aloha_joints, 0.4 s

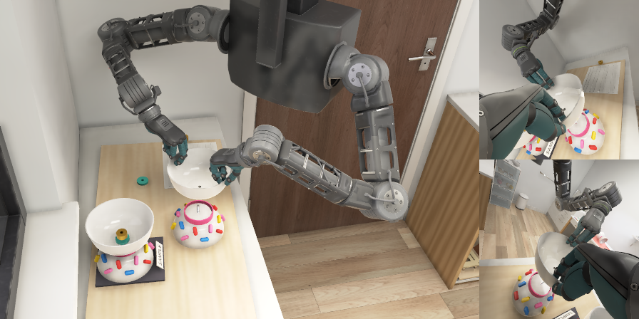R joints 23 71 -38 136 93 -60 -41, 322 -157 251, 1 8 -100, 0 100 8, 0, tips 15 41 124, 24 57 125, 6 57 126, -10 43 56. L joints 24 32 -41 132 66 -83 -24, 325 16 257, 0 -8 -100, 2 100 -8, 0, tips 15 -42 123, 24 -57 126, 6 -57 126, -10 -43 56. Torso joints 458. Base. Camera 1212 577 1183, -67 -39 -63, -54 84 4
[0.424, 0.555, -0.708, 2.296, 1.149, -1.456, -0.425, 0.00, 0.015, -0.042, 0.123, 0.024, -0.057, 0.126, 0.006, -0.057, 0.126, -0.010, -0.043, 0.056, 0.398, 1.236, -0.656, 2.374, 1.631, -1.047, -0.715, 0.00, 0.015, 0.041, 0.124, 0.024, 0.057, 0.125, 0.006, 0.057, 0.126, -0.010, 0.043, 0.056, 0.458, 0.000, 0.000, 0.000]

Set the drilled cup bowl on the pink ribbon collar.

[0.370, 0.569, -0.747, 2.244, 1.098, -1.386, -0.495, 0.00, 0.016, -0.052, 0.119, 0.022, -0.046, 0.122, 0.006, -0.049, 0.123, -0.010, -0.044, 0.056, 0.340, 1.222, -0.696, 2.319, 1.583, -1.001, -0.786, 0.00, 0.016, 0.052, 0.120, 0.022, 0.047, 0.123, 0.006, 0.047, 0.122, -0.010, 0.042, 0.056, 0.458, 0.000, 0.000, 0.000]
